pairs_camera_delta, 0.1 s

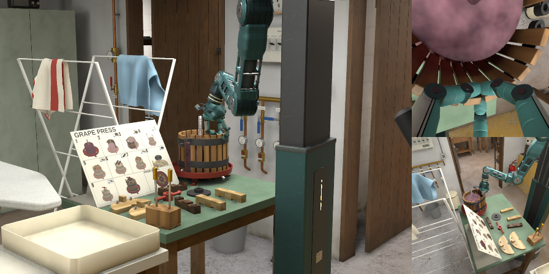R 59 -5 2403, 22 86 45, 92 -34 20, 7, tips 0 -7 147, 6 3 148, -18 10 152. Base. Camera 621, 0 -98 -18

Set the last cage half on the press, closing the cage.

position x=-6 y=+7 z=+6 rotation rx=+0.3 ry=+0.1 rz=+0.4 grip=+3 thumb thumb_x=+0 thumb_y=+13 thumb_z=-8 index index_x=-20 index_y=-12 index_z=-17 middle middle_x=+33 middle_y=-19 middle_z=-24 | base forward=+0 left=+0 turn_left=+0.0
